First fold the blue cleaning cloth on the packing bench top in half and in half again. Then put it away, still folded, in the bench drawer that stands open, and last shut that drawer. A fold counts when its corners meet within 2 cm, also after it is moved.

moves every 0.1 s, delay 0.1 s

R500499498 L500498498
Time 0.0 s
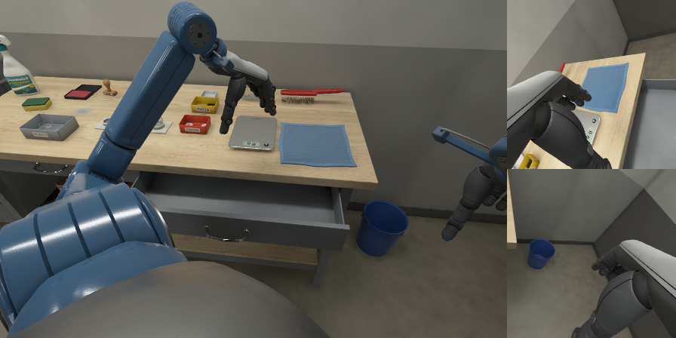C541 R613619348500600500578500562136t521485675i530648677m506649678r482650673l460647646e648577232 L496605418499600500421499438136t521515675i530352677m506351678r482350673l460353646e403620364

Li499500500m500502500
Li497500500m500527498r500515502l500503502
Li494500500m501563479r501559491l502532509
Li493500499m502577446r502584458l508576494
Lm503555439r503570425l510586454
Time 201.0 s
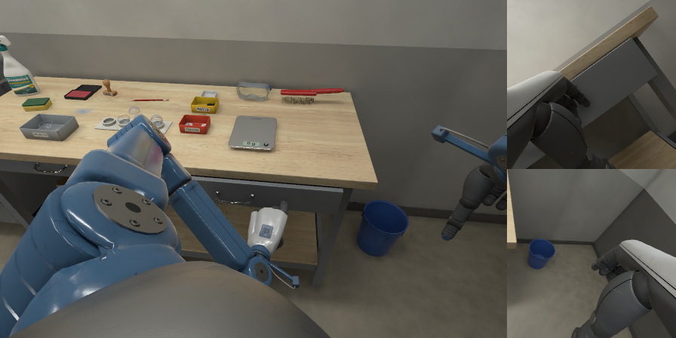C541 R613618348500600500578500562136t521484675i530648677m506649678r482650673l460647646e647578233 L521697399520574564479567429083t521505676i521364679m509438606r486443594l470444585e429604387

L503498535
R500499499 L502498526i499493498
L502498519
L502497516i500495499
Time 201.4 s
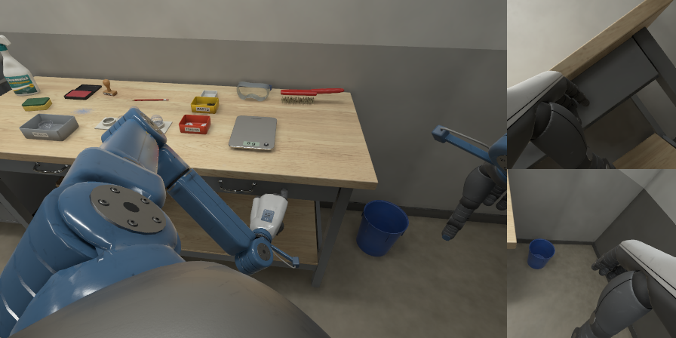C541 R613618348500600500578500562136t521484675i530648677m506649678r482650673l460647646e648578232 L523697412519574564479567429085t521505676i520359677m509438606r486443594l470444585e427600388

L501498512i501502501
L500499509i502501501
hold
Li501495499
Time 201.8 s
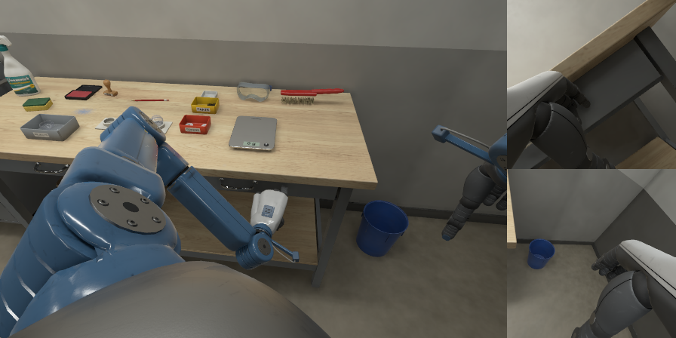C541 R613618348500600500578500562136t521484675i530648677m506649678r482650673l460647646e648578233 L523696416520573566479569431082t521505676i520366679m509438606r486443594l470444585e427599389

Li501493499
L500502498
L498502481i501491498
L496501465t500503500i501489498
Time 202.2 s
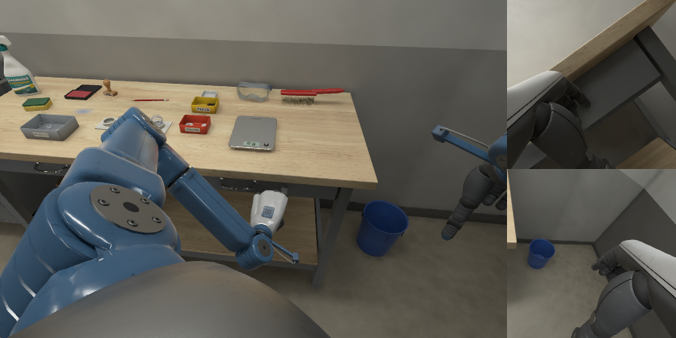C541 R613618348500600500578500562136t521484675i530648677m506649678r482650673l460647646e648578233 L523697415520573566479569431083t521505676i521363679m509438606r486443594l470444585e427599388

L495499454498500501500t500506500i500493499e506510498
L494497452t501509499i500495499e508512498
L495494451t501507499i500498499
R500499499 L494493451e500520491
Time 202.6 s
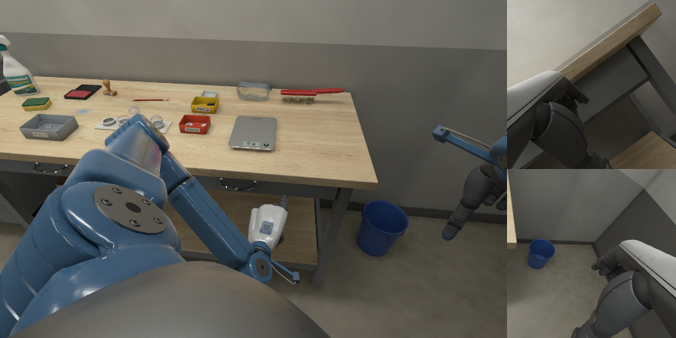C541 R613618348500600500578500562136t521484675i530648677m506649678r482650673l460647646e648578232 L521696395519574564479567429096t522514676i522355677m509438606r486443594l470444585e429604387

L495492451e492526485
L495493458e489525483
R499499498 L497496476e494516489
L499498491
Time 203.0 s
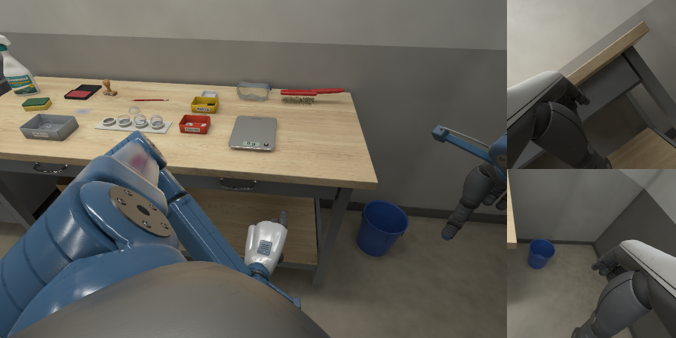C541 R613618348500600500578500562136t521484675i530648677m506649678r482650673l460647646e648578233 L519694380519574564479567429096t522516675i522357678m509438606r486443594l470444585e426612382

hold
hold
hold
hold
hold
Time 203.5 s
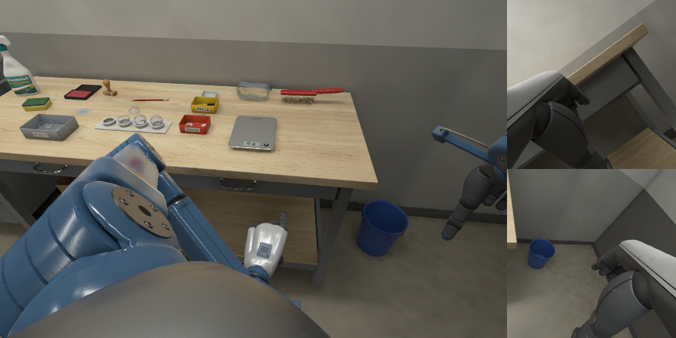C541 R613618348500600500578500562136t521484675i530648677m506649678r482650673l460647646e648578233 L519694380519574564479567429096t522516675i522357678m509438606r486443594l470444585e426613381

L501499499
hold
hold
hold
hold
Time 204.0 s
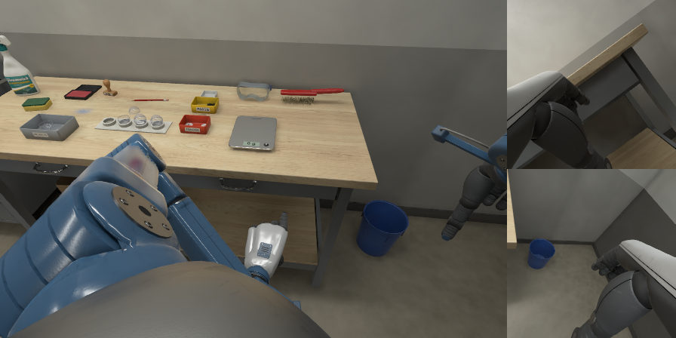C541 R613618348500600500578500562136t521484675i530648677m506649678r482650673l460647646e648578233 L519694380519574564479567429096t522516675i522357678m509438606r486443594l470444585e426613381

hold
hold
hold
hold
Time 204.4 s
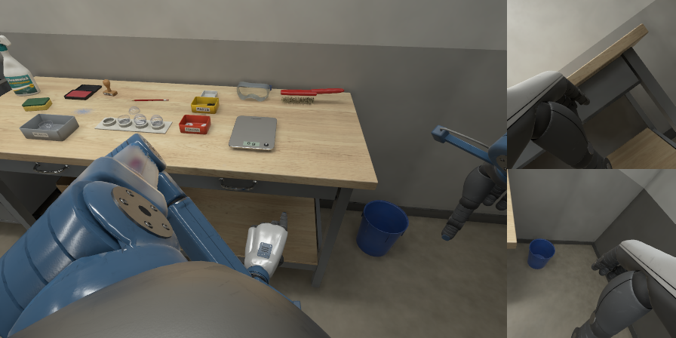C541 R613618348500600500578500562136t521484675i530648677m506649678r482650673l460647646e648578233 L519694380519574564479567429096t522516675i522357678m509438606r486443594l470444585e426613381

hold
hold
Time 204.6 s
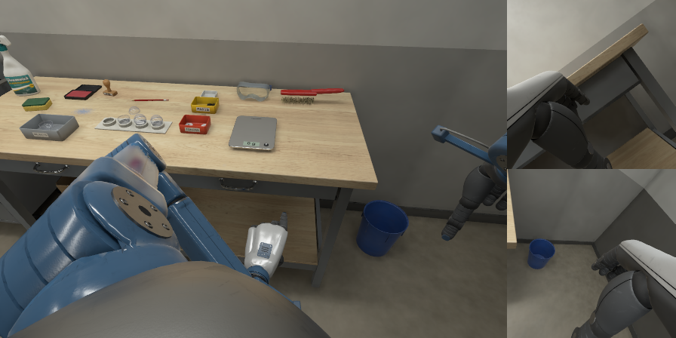C541 R613618348500600500578500562136t521484675i530648677m506649678r482650673l460647646e648578233 L519694380519574564479567429096t522516675i522357678m509438606r486443594l470444585e426613381

hold
hold
hold
hold
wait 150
done
